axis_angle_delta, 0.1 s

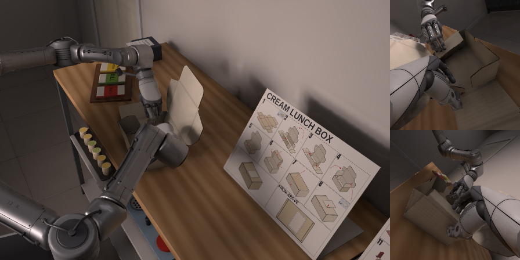R 663 -111 73, 23 43 -87, -4 90 43, 46, tips 14 22 134, 24 86 136, 7 83 135, -11 79 132. L 665 83 50, 1 0 -100, -8 100 0, 12, tips 16 -30 122, 18 -72 124, 7 -46 77, -11 -43 71. Base. Camera 418 -1110 920, 26 75 -60, 94 -33 0

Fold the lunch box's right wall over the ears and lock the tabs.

right position: 0.1 0.0 -0.2; rotation: -0.81 0.57 0.11 0.3; gripper: 3.1; thumb: 0.0 0.5 0.0; index: 0.0 -0.4 0.0; middle: 0.0 -0.3 0.0; ring: 0.0 0.0 0.0
left position: 0.1 0.1 -0.5; rotation: 0.18 0.98 0.05 0.7; gripper: 1.3; thumb: 0.0 0.0 0.0; index: 0.0 0.0 0.0; middle: -0.1 -0.3 1.2; ring: 0.0 0.0 0.0
base: 0.0 0.0 0.0
